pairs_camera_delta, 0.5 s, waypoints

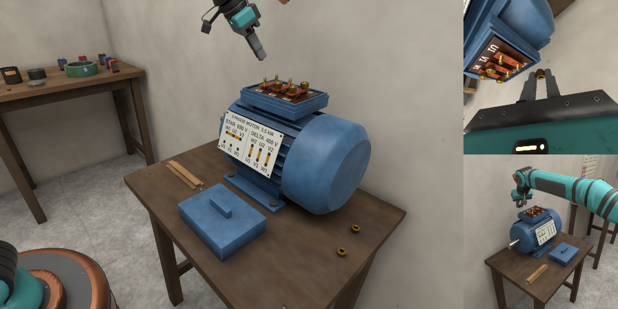R 76 -276 710, 53 64 55, -24 -51 83, 18. Base. Camera 489, -1 -86 -52

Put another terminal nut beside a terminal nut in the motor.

position x=+68 y=+59 z=-65 rotation rx=-0.5 ry=+0.9 rz=+0.5 grip=-18 | base forward=+0 left=+0 turn_left=+0.0
